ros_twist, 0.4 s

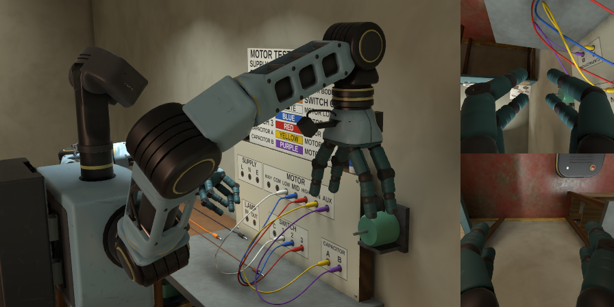R 320 -424 442, 0 1 -100, 0 100 1, 112, tips 19 -66 131, 19 66 131, -19 66 131, -19 -66 131. L 465 268 230, 18 -74 -64, 97 24 0, 22, tips 18 19 131, 19 -19 131, -19 -19 131, -19 19 131. Base. Camera -233 -1107 691, 45 87 -20, 89 -46 -3

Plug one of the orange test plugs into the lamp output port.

right_twist: {linear: {x: 0.001, y: 0.006, z: 0.002}, angular: {x: 0.00, y: 0.00, z: 0.00}}
right_gripper: {position: 0.112}
right_thumb: {thumb_x: 0.000, thumb_y: 0.000, thumb_z: 0.000}
right_index: {index_x: 0.000, index_y: 0.000, index_z: 0.000}
right_middle: {middle_x: 0.000, middle_y: 0.000, middle_z: 0.000}
right_ring: {ring_x: 0.000, ring_y: 0.000, ring_z: 0.000}
left_twist: {linear: {x: 0.001, y: 0.005, z: -0.002}, angular: {x: 0.00, y: 0.00, z: 0.00}}
left_gripper: {position: 0.023}
left_thumb: {thumb_x: 0.000, thumb_y: 0.000, thumb_z: 0.000}
left_index: {index_x: 0.000, index_y: 0.000, index_z: 0.000}
left_middle: {middle_x: 0.000, middle_y: 0.000, middle_z: 0.000}
left_ring: {ring_x: 0.000, ring_y: 0.000, ring_z: 0.000}
cmd_vel: {linear: {x: 0.033, y: 0.174}, angular: {z: 0.000}}
